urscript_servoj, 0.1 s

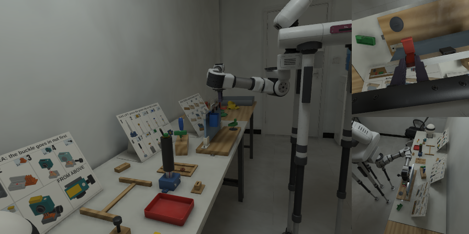R joints -37 100 77 121 74 96 94, 599 -171 251, -1 0 -100, 1 100 0, 19. Torso joints 658. Base. Camera 259 1381 517, 40 -89 -23, -92 -39 -7
servoj([-0.6410, 1.7375, 1.3375, 2.1118, 1.2957, 1.6777, 1.6446])
rq_move(210)
set_torso([0.658])
set_base([0.000, 0.000, 0.0000])

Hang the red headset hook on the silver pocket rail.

servoj([-0.6425, 1.7250, 1.3594, 2.1219, 1.3169, 1.6639, 1.6420])
rq_move(254)
